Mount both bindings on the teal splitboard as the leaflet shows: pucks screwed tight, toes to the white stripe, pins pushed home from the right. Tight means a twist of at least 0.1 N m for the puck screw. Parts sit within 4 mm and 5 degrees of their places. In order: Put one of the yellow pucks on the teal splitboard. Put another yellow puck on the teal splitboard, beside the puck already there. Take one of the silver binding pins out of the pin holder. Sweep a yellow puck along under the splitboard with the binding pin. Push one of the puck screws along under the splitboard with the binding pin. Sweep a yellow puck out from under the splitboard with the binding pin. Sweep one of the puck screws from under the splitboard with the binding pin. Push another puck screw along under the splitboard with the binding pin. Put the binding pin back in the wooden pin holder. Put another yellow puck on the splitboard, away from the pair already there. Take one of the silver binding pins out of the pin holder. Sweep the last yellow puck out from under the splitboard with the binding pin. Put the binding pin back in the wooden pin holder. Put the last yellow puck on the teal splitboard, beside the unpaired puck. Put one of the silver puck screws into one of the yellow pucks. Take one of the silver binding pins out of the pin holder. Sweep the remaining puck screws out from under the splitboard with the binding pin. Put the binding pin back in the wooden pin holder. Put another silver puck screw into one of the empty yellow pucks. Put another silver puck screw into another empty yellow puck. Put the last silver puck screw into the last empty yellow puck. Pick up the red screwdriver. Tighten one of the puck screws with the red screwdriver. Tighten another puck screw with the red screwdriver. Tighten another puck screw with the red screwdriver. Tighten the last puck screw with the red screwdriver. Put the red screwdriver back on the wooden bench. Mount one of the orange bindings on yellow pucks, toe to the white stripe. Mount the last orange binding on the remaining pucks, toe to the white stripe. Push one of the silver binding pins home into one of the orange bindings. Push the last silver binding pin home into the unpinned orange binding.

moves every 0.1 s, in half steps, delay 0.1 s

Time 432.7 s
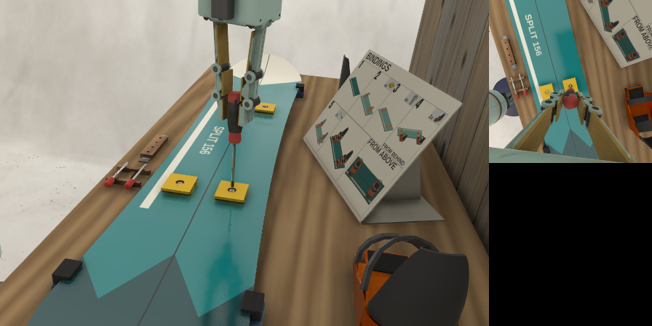C527 R499571452502600503588500453032e399424467

R504500499500418500500
R504500501500418500500
R504500501500416500500
R504500501500420500500
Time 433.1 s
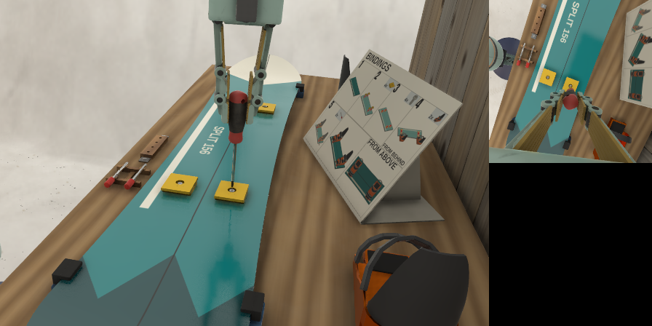C527 R500571452499600503599500513032e401425467

R504508501500448500500
R502518502500484500500
R498516500500528498500
R496504499500564498500
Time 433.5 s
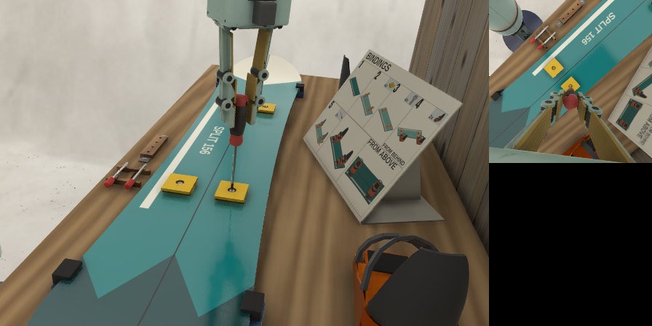C527 R500573452498600503587501549032e403427467

R496502499500580498500
R496502499500582500500
R496502499500582500500
R496502501502582500500
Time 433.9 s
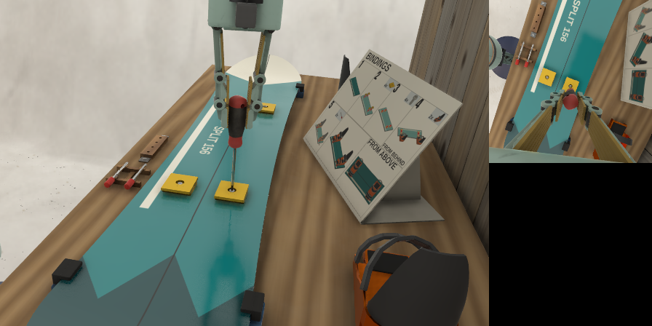C527 R499573452500600503600500499032e401426467

R498502502502582500500
R498502502500582500500
R497502504500580500500
R497502504500580500500
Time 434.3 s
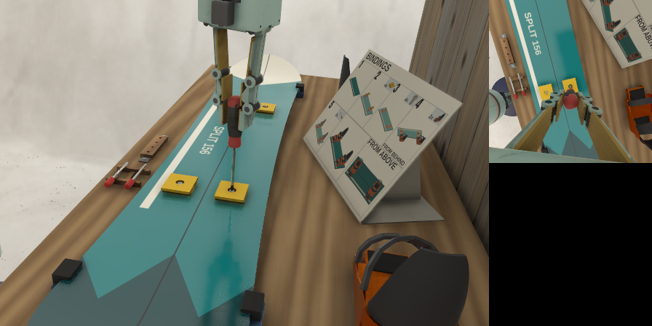C527 R499573452502600503581500441032e399425467

R497502504502580500500
R497502504502578500500
R499502504502578500500
R499502504502578500500
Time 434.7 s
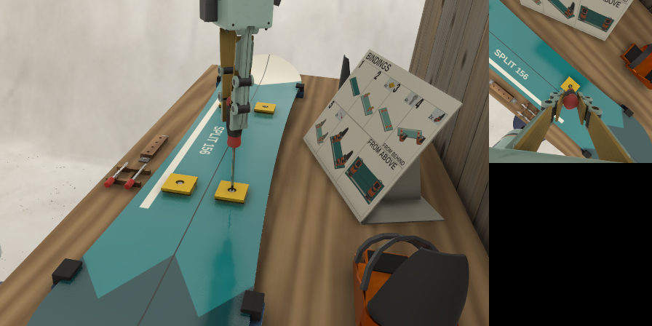C527 R498573453504600501534500406032e398424468

R499502504502578500500
R499502504502578500500
R501502504502578500500
R501502504502578500500
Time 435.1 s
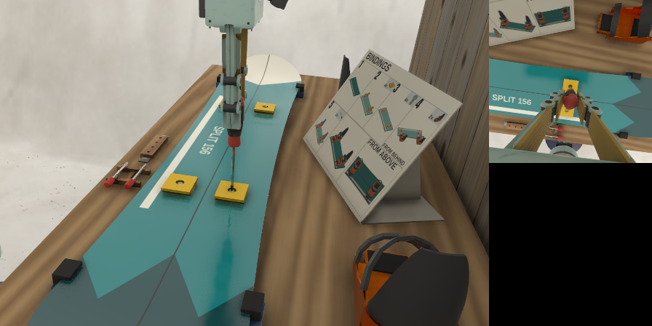C527 R498574453504600499477500403032e398423469

R501502504502578498500
R503502505502578498500
R504502503502578500500
R506502503502580500500
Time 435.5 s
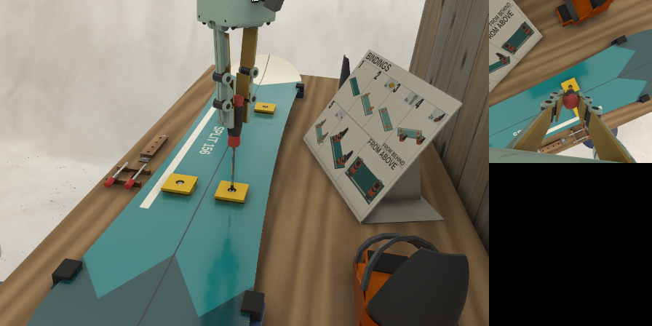C527 R498574454503600497427500432032e398424471

R504502501504580499500
R504502501503578496500
R504502501503580496500
R506502501502580498500
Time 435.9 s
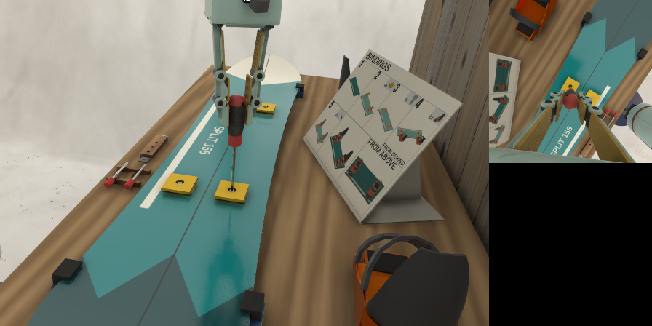C527 R499574455500600496401500484032e400425471

R506502499502582498500
R504502499500582498500
R503502496501584496500
R503502496500584498500
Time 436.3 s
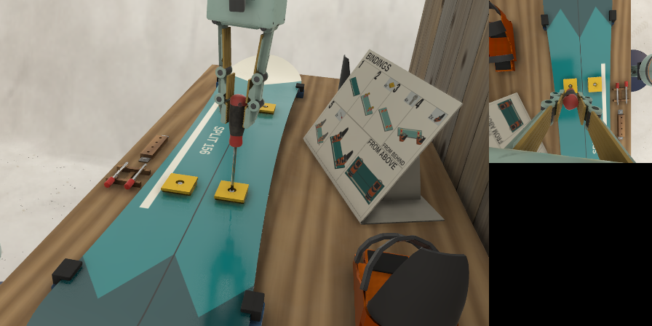C527 R500574455498600497410500544032e403426470

R505502495500584498500
R505502497500582500500
R500502498500556498500
R500502498500522498500
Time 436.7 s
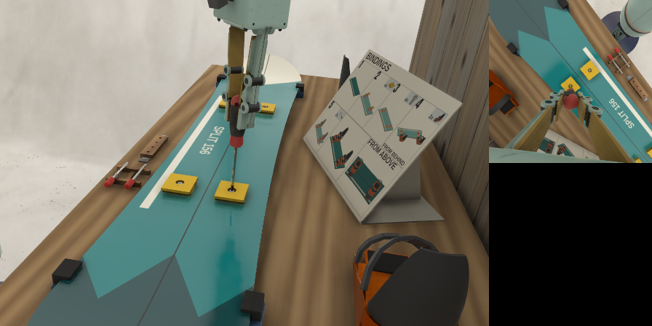C527 R501574454497600498452500588032e404427469

R500502500
hold
hold
R500494500498488498500
